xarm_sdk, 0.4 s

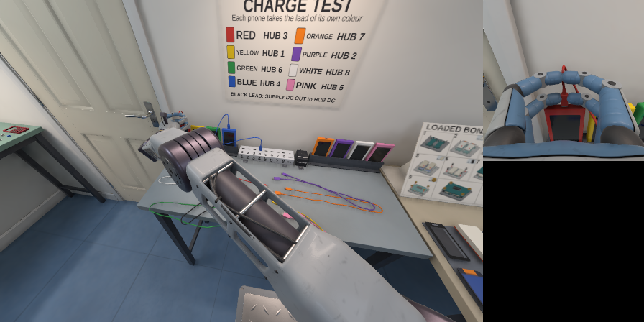R 967 613 1036, 100 -1 3, -1 -100 -2, 0, tips 19 -8 130, 18 6 131, -18 13 129, -18 -11 130. Base. Head 9 42. Camera 281 202 1415, 73 11 -67, 15 -99 0
arm.set_servo_cartesian([966.9, 613.2, 1036.5, -27.3, -87.8, -153.0])
arm.set_gripper_position(0)
arm.move_thumb(18.9, -7.5, 130.1)
arm.move_index(18.4, 5.8, 130.7)
arm.move_middle(-18.4, 12.7, 129.4)
arm.move_ring(-18.4, -10.9, 130.0)
base.move(0.0, 0.0, 0.0)
head.move(8.7, 42.4)

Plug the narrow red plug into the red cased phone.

arm.set_servo_cartesian([966.0, 613.2, 1016.5, -25.3, -88.3, -155.0])
arm.move_thumb(18.7, 5.8, 120.3)
arm.move_index(18.4, -16.0, 113.7)
arm.move_middle(-18.4, -7.1, 117.0)
arm.move_ring(-18.4, 9.3, 116.0)
head.move(8.6, 42.4)
